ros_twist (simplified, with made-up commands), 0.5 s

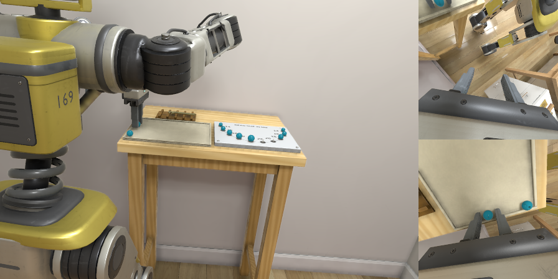R 393 -38 19, 0 0 -100, -100 -4 0, 31. L 386 161 105, -46 -11 -88, -75 58 32, 60. Base. Camera -505 -369 358, 92 9 -38, 13 -99 9

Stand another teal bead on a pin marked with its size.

right_twist: {linear: {x: 0.000, y: 0.000, z: -0.003}, angular: {x: 0.00, y: 0.00, z: 0.00}}
right_gripper: {position: 0.019}
left_twist: {linear: {x: 0.000, y: 0.000, z: 0.000}, angular: {x: 0.00, y: 0.00, z: 0.00}}
left_gripper: {position: 0.060}
cmd_vel: {linear: {x: 0.000, y: 0.000}, angular: {z: 0.000}}
